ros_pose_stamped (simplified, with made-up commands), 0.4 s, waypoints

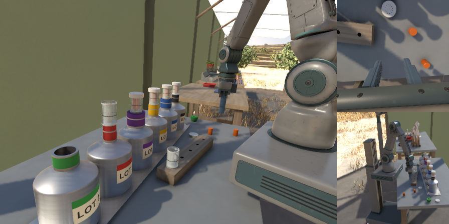R 350 -121 151, 0 0 -100, 33 -94 0, 42. Base. Camera 49 613 338, 61 -75 -27, -76 -64 6
pose: {position: {x: 0.3497, y: -0.1212, z: 0.1515}, orientation: {x: -0.986, y: -0.169, z: -0.001, w: 0.001}}
gripper: {position: 0.0418}
base: {forward: 0.0000, left: 0.0000, turn_left: 0.000}

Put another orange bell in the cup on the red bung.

pose: {position: {x: 0.3134, y: -0.2548, z: 0.0749}, orientation: {x: -0.985, y: -0.170, z: -0.001, w: -0.002}}
